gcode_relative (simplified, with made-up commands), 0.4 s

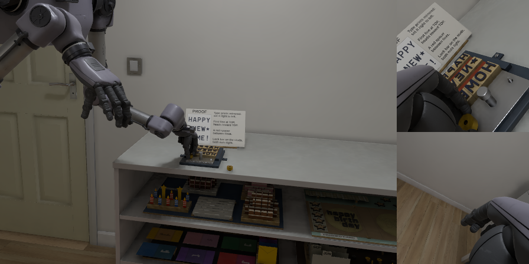R 429 -247 345, 0 0 -100, 100 0 0, 96, tips 15 -12 123, 26 105 124, 5 106 125, -16 106 122, -40 102 103. L 309 447 38, 0 9 -100, -5 -100 -9, 18, tips 18 -29 124, 22 -65 126, 5 -60 125, -12 -43 56, -28 -40 51. Base. Camera 995 -967 558, -40 88 -26, 90 43 4

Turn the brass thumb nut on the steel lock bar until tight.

T2 G91 G1 X0.4 Y-1.6 Z5.0 A0.3 B0.1 C5.1 S28.6
T2 M100 (thumb) -1.3 6.5 -0.2
T2 M100 (index) 1.2 -6.1 -0.8
T2 M100 (middle) 0.0 -9.3 -0.1
T2 M100 (ring) -0.2 1.6 4.1
T2 M100 (little) -0.2 1.1 3.1
